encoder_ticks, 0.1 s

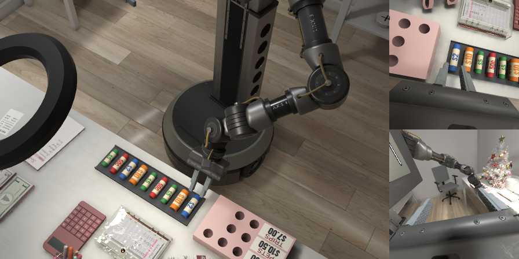R joints 26 49 -36 142 -39 8 -117, 315 -62 367, -3 99 -10, 100 4 5, 110. L joints 49 55 -79 96 -34 -44 -65, 568 408 60, 55 11 -82, 20 -98 0, 27. Torso joints 799. Camera 993 811 1209, -41 -40 -82, -70 71 0
2348,2603,1639,3668,1605,2140,716,110,2611,2679,1146,3137,1665,1543,1309,27,799

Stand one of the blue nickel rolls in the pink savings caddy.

2348,2603,1639,3668,1605,2140,717,110,2606,2654,1136,3080,1697,1567,1272,27,799
